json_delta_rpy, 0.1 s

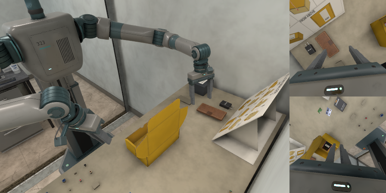R 614 -112 199, 2 37 -93, -92 -36 -17, 19. L 726 431 112, 16 -4 -99, -43 -90 -3, 95. Base. Camera 1050 -301 715, -58 56 -60, 73 68 -8

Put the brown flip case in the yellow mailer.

{"left": {"position": {"x": 9.5, "y": 9.1, "z": -6.4}, "rotation": {"roll": -1.0, "pitch": -0.4, "yaw": 4.7}, "grip": 0.77}}
